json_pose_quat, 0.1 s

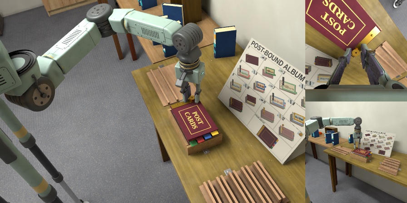R 687 -194 94, 0 1 -100, -46 89 0, 27. Camera 281 -781 817, 28 65 -71, 84 -53 -15
{"arm": {"position": [0.687, -0.194, 0.094], "rotation": [0.002, -0.239, 0.971, 0.002], "gripper": 0.027}}

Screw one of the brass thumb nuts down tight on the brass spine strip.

{"arm": {"rotation": [0.002, -0.475, 0.880, -0.001]}}
